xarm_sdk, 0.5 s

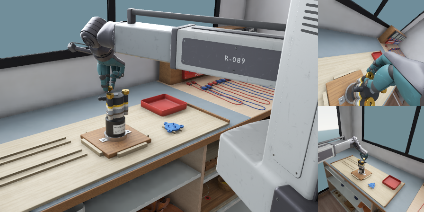R 658 342 202, -1 -1 -100, 84 -54 0, 17, tips 16 31 122, 23 62 123, 6 63 123, -8 29 70, -16 31 60. Base. Camera -399 533 572, 87 -31 -38, -32 -95 3
arm.set_servo_cartesian([658.0, 342.2, 201.9, -179.9, 0.6, 57.3])
arm.set_gripper_position(151)
arm.move_thumb(16.3, 31.2, 121.9)
arm.move_index(23.0, 62.0, 122.6)
arm.move_middle(5.8, 63.5, 122.7)
arm.move_ring(-8.3, 29.0, 69.9)
arm.move_little(-16.2, 30.9, 59.8)
base.move(0.0, 0.0, 0.0)

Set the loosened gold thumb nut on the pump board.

arm.set_servo_cartesian([655.3, 339.7, 200.7, -179.6, 0.5, 119.8])
arm.set_gripper_position(15)
arm.move_thumb(14.8, 46.2, 116.9)
arm.move_index(22.3, 57.4, 121.6)
arm.move_middle(5.7, 56.0, 119.8)
arm.move_ring(-8.3, 28.7, 64.7)
arm.move_little(-16.4, 31.1, 57.5)
base.move(0.3, -0.1, 0.0)
